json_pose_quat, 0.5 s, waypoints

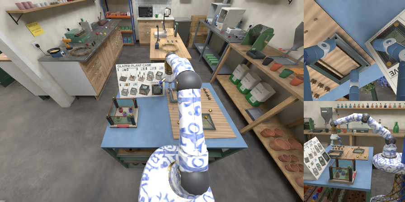R 640 31 1053, 0 0 -100, 95 32 0, 69, tips 0 -42 146, 37 21 146, -36 21 147. Base. Head 0 49. Camera 19 151 1605, 66 0 -75, 0 -100 0
{"arm": {"position": [0.640, 0.031, 1.053], "rotation": [0.001, 0.582, 0.813, 0.001], "gripper": 0.069, "thumb": [0.000, -0.042, 0.146], "index": [0.037, 0.021, 0.146], "middle": [-0.036, 0.021, 0.147]}, "base": [0.000, 0.000, 0.000], "head": [0.000, 0.849]}

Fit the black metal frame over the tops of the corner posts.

{"arm": {"position": [0.667, -0.061, 1.030], "rotation": [-0.001, 0.824, 0.567, 0.001], "thumb": [0.000, -0.043, 0.146], "middle": [-0.037, 0.021, 0.147]}, "head": [-0.002, 0.849]}
